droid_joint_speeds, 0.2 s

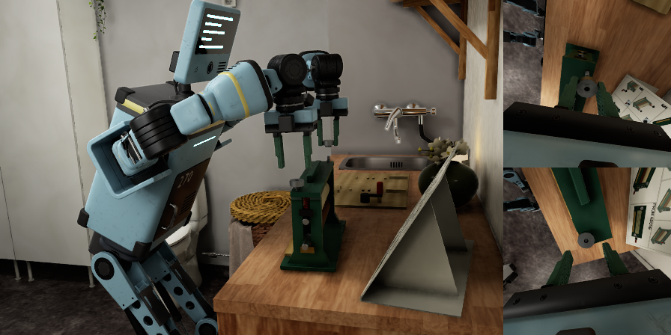R joints 141 51 -90 89 -75 107 -46, 519 -322 1145, 4 2 -100, 100 -6 4, 52. L joints 144 1 -99 58 -62 97 150, 547 -14 1140, 0 0 -100, 100 5 0, 32. Torso joints 413. Base. Camera 775 -1418 1381, -30 93 -21, 95 30 -6

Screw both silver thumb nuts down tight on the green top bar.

[0.13, -0.18, -0.24, -0.19, 0.15, 0.03, -0.45, 0.52, 0.01, -0.02, 0.00, -0.03, 0.00, 0.01, -0.01, 0.74, -0.001, 0.000, 0.000, 0.00]
